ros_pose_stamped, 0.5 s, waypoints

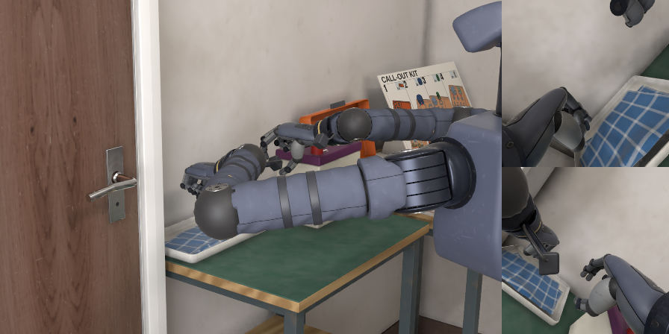R 598 132 173, 50 17 -85, 76 39 52, 40, tips 15 19 124, 24 74 125, 7 74 125, -10 40 66, -22 39 60. L 655 299 93, 40 14 -90, -91 -3 -41, 0, tips 21 -44 81, 18 -48 125, 6 -43 75, -10 -40 66, -23 -39 60. Base. Camera -884 1220 687, 79 -55 -27, -57 -82 0
right_pose: {position: {x: 0.5980, y: 0.1324, z: 0.1729}, orientation: {x: 0.511, y: 0.814, z: 0.212, w: 0.174}}
right_gripper: {position: 0.0397}
right_thumb: {thumb_x: 0.0150, thumb_y: 0.0193, thumb_z: 0.1241}
right_index: {index_x: 0.0238, index_y: 0.0741, index_z: 0.1252}
right_middle: {middle_x: 0.0067, middle_y: 0.0739, middle_z: 0.1253}
right_ring: {ring_x: -0.0101, ring_y: 0.0403, ring_z: 0.0663}
right_little: {little_x: -0.0215, little_y: 0.0392, little_z: 0.0596}
left_pose: {position: {x: 0.6546, y: 0.2988, z: 0.0931}, orientation: {x: -0.710, y: 0.670, z: -0.102, w: 0.193}}
left_gripper: {position: 0.0000}
left_thumb: {thumb_x: 0.0212, thumb_y: -0.0442, thumb_z: 0.0805}
left_index: {index_x: 0.0175, index_y: -0.0479, index_z: 0.1246}
left_middle: {middle_x: 0.0058, middle_y: -0.0432, middle_z: 0.0749}
left_ring: {ring_x: -0.0102, ring_y: -0.0401, ring_z: 0.0662}
left_little: {little_x: -0.0227, little_y: -0.0388, little_z: 0.0601}
base: {forward: 0.0000, left: 0.0000, turn_left: 0.000}

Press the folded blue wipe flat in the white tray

right_pose: {position: {x: 0.5978, y: 0.1325, z: 0.1728}, orientation: {x: 0.511, y: 0.815, z: 0.212, w: 0.174}}
right_gripper: {position: 0.0396}
right_thumb: {thumb_x: 0.0151, thumb_y: 0.0192, thumb_z: 0.1241}
right_index: {index_x: 0.0235, index_y: 0.0744, index_z: 0.1250}
right_ring: {ring_x: -0.0101, ring_y: 0.0403, ring_z: 0.0665}
right_little: {little_x: -0.0213, little_y: 0.0395, little_z: 0.0594}
left_pose: {position: {x: 0.6999, y: 0.2927, z: 0.0402}, orientation: {x: -0.699, y: 0.684, z: -0.094, w: 0.186}}
left_thumb: {thumb_x: 0.0218, thumb_y: -0.0443, thumb_z: 0.0809}
left_index: {index_x: 0.0169, index_y: -0.0483, index_z: 0.1242}
left_middle: {middle_x: 0.0058, middle_y: -0.0432, middle_z: 0.0748}
left_ring: {ring_x: -0.0102, ring_y: -0.0401, ring_z: 0.0661}
left_little: {little_x: -0.0226, little_y: -0.0388, little_z: 0.0600}
base: {forward: 0.0001, left: 0.0000, turn_left: 0.000}
